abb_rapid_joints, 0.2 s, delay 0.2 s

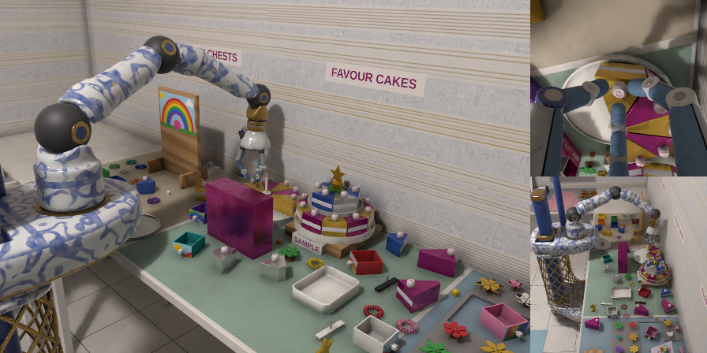R joints -18 62 -33 66 32 65 28, 632 1 863, -8 -2 -100, 72 -70 -5, 24, tips 0 -20 146, 17 10 146, -17 10 146. Torso joints 558. Base. Camera -324 -982 1391, 67 65 -36, 70 -71 2
MoveAbsJ [-17.8,62.5,-33.5,66.4,31.5,64.7,27.5], vmax, fine, tool0;
g_MoveTo 24.3;
Set_thumb [0.0,-20.5,146.1];
Set_index [17.3,9.9,146.4];
Set_middle [-17.4,9.8,146.1];
Set_torso [558.2];
Set_base [0.0,0.0,0.0];

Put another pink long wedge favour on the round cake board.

MoveAbsJ [-21.3,50.6,-35.9,74.9,27.7,68.2,27.3], vmax, fine, tool0;
g_MoveTo 31.5;
Set_thumb [0.0,-24.1,146.9];
Set_index [20.7,11.6,146.9];
Set_middle [-20.6,11.5,146.6];
Set_base [0.1,0.0,0.0];
